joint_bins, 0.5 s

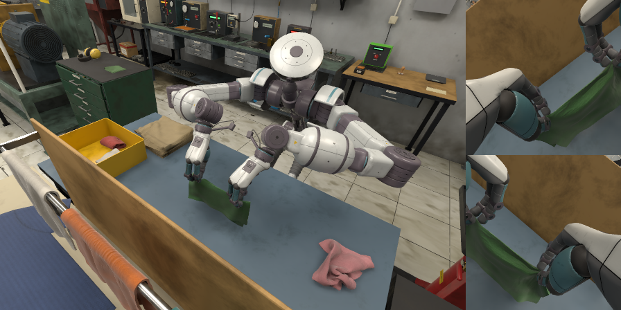R joints 126 36 -73 104 61 -82 53, 818 -32 185, 5 1 -100, 97 23 5, 0, tips 22 52 151, 30 73 154, 5 70 153. L joints 132 49 -81 108 65 -77 55, 809 155 181, 4 -1 -100, -99 11 -5, 0, tips 23 -50 151, 31 -72 154, 6 -70 153. Torso joints 269. Base. Camera 1312 462 825, -65 -45 -61, -60 80 5

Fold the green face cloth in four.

117 145 122 169 92 139 157 0 128 128 128 128 128 128 128 128 128 120 146 121 168 90 140 160 0 128 128 128 128 128 128 128 128 128 126 128 128 128
